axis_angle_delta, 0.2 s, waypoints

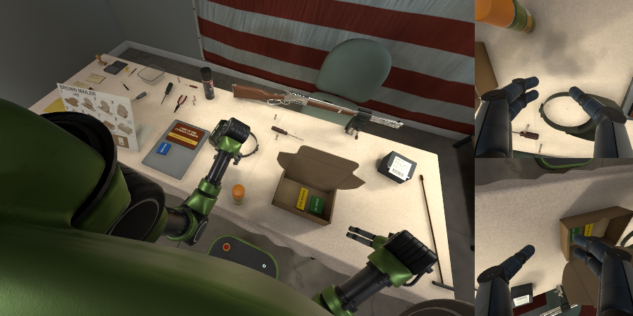R 346 -343 914, 29 26 -92, 0 96 27, 60, tips 0 -39 145, 12 38 147, -12 38 146. L 462 231 895, 2 -13 -99, 10 99 -13, 47, tips 0 32 145, 12 -31 146, -12 -31 146. Base. Head 24 60. Camera 93 27 1627, 46 20 -87, 41 -91 0

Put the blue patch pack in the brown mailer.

right position: 0.0 0.0 0.0; rotation: -0.97 0.22 -0.11 0.1; gripper: 6.0; thumb: 0.0 0.0 0.0; index: 0.0 0.0 0.0; middle: 0.0 0.0 0.0
left position: -0.6 10.3 -0.3; rotation: 0.43 0.20 0.88 7.4; gripper: 4.7; thumb: 0.0 0.0 0.0; index: 0.0 0.0 0.0; middle: 0.0 -0.1 0.0
base: 0.0 0.0 0.0
head: -0.1 0.0
